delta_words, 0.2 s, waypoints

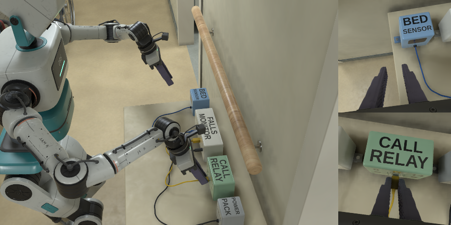R 69 975 825, 42 91 4, 10 0 -99, 15. L -39 905 1304, 42 91 4, 10 0 -99, 32. Base. Camera 1026, -3 64 77, 100 4 0

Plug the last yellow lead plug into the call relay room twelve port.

R right 12 up 1 away 1 tipright 1 close 15 L right 1 down 1 tipaway 0 B500500500
